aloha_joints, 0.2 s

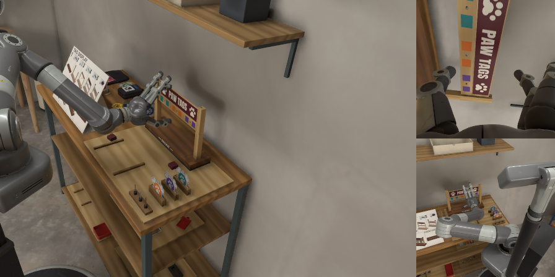R joints -51 74 -63 135 44 -73 72, 659 -178 247, 91 -42 -2, 5 7 100, 131, tips 0 -79 176, 30 124 157, 0 76 178, -30 124 157. Torso joints 829. Base. Camera -377 -841 937, 75 33 -57, 47 -88 10
[-0.882, 1.299, -1.103, 2.360, 0.777, -1.283, 1.261, 0.86, 0.000, -0.079, 0.176, 0.030, 0.124, 0.157, 0.000, 0.076, 0.178, -0.030, 0.124, 0.157, 0.829, 0.000, 0.000, 0.000]

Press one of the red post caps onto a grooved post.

[-0.900, 1.255, -1.154, 2.388, 0.605, -1.216, 1.185, 0.75, 0.000, -0.072, 0.176, 0.030, 0.124, 0.158, 0.000, 0.064, 0.178, -0.030, 0.125, 0.157, 0.829, 0.000, 0.000, 0.000]
